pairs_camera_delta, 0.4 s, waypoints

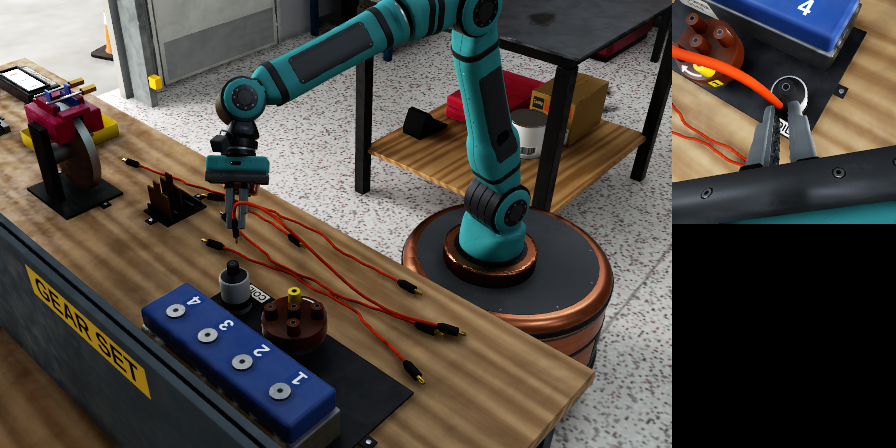R -184 -3 1324, -3 100 -6, -100 -3 4, 10. Camera 929, -1 -82 -58

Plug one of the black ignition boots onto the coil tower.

position x=-6 y=+29 z=-24 grip=-10
